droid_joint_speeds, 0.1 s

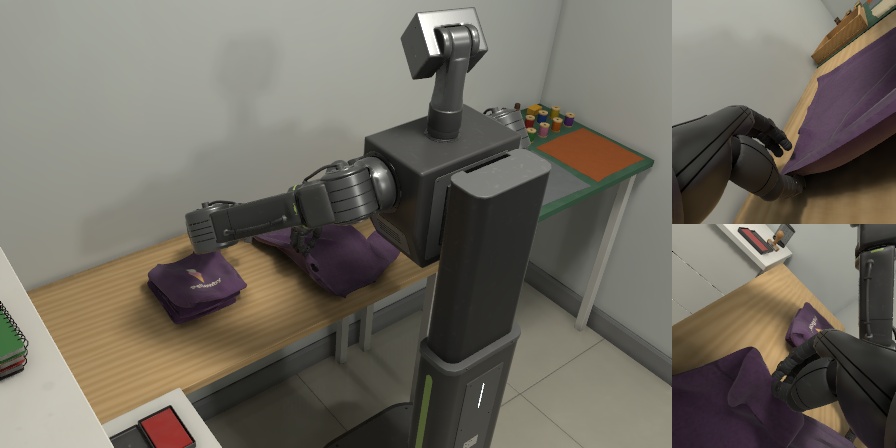R joints 52 19 -85 110 52 -53 2, 337 120 95, 1 7 -100, 5 100 7, 0, tips 14 38 102, 19 49 105, 4 48 104, -10 44 102, -24 45 92. L joints 59 41 -96 69 -5 20 69, 577 139 23, 23 -36 -90, -50 75 -43, 30, tips 13 -18 105, 17 -61 105, 3 -62 105, -11 -59 102, -23 -61 92. Torso joints 761. Base. Camera -788 903 1181, 64 -49 -59, -59 -81 3

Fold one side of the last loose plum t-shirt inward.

[0.00, 0.00, 0.00, 0.00, 0.00, 0.00, 0.00, 1.00, 0.000, 0.000, 0.000, 0.000, 0.000, 0.000, 0.000, 0.000, 0.000, 0.000, 0.000, 0.000, 0.000, 0.000, 0.000, -0.02, 0.03, 0.02, 0.02, 0.00, 0.00, -0.02, 0.73, 0.000, -0.023, 0.005, 0.000, 0.013, 0.001, 0.000, 0.009, -0.001, 0.000, 0.019, 0.000, 0.000, 0.023, 0.000, 0.000, 0.000, 0.000, 0.00]
